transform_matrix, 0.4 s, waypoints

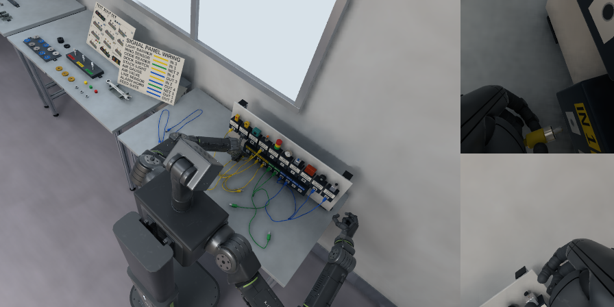R 506 -401 391, 55 79 -26, 82 -57 0, 14, tips 14 21 91, 14 59 92, 5 36 63, -8 34 55, -18 32 50. L 668 152 47, 57 -58 -59, 2 -70 71, 2, tips 14 -27 90, 17 -47 92, 5 -38 52, -8 -36 47, -18 -35 43. Base. Camera -244 -327 1390, 51 33 -79, 66 -74 13
right matrix: 0.146 0.820 0.554 0.506 0.216 -0.573 0.791 -0.401 0.965 0.005 -0.261 0.391; gripper: 0.014; thumb: 0.014 0.021 0.091; index: 0.014 0.059 0.092; middle: 0.005 0.036 0.063; ring: -0.008 0.034 0.055; little: -0.018 0.032 0.050
left matrix: 0.825 0.022 0.565 0.668 0.415 -0.702 -0.579 0.152 0.384 0.712 -0.588 0.047; gripper: 0.002; thumb: 0.014 -0.027 0.090; index: 0.017 -0.047 0.092; middle: 0.005 -0.038 0.052; ring: -0.008 -0.036 0.047; little: -0.018 -0.035 0.043
base: 0.000 0.000 0.000

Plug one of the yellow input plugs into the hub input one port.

right matrix: 0.146 0.820 0.553 0.506 0.218 -0.572 0.791 -0.401 0.965 0.006 -0.262 0.391; thumb: 0.014 0.021 0.090; middle: 0.005 0.037 0.063; little: -0.018 0.032 0.049
left matrix: 0.823 0.020 0.568 0.670 0.414 -0.705 -0.576 0.153 0.389 0.709 -0.588 0.045; gripper: 0.000; thumb: 0.015 -0.032 0.089; index: 0.017 -0.041 0.089; ring: -0.009 -0.035 0.047
